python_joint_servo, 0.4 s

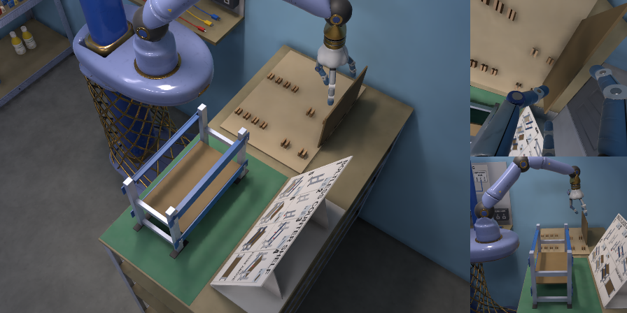R joints -15 37 7 71 -7 66 23, 609 181 210, 12 0 -99, 99 1 12, 94, tips 0 -8 147, 68 39 146, -68 39 146. Torso joints 579. Base. Camera 938 -775 1259, -32 45 -83, 81 59 1
arm.servo_j([-0.258, 0.647, 0.128, 1.246, -0.130, 1.146, 0.397])
arm.gripper.move(0.094)
arm.move_thumb(0.000, -0.008, 0.147)
arm.move_index(0.068, 0.039, 0.146)
arm.move_middle(-0.068, 0.039, 0.146)
torso.move(0.579)
base.move(0.000, 0.000, 0.000)

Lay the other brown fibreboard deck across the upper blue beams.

arm.servo_j([-0.329, 0.770, 0.118, 1.098, -0.153, 1.150, 0.459])
arm.move_thumb(0.000, -0.008, 0.146)
arm.move_index(0.067, 0.040, 0.146)
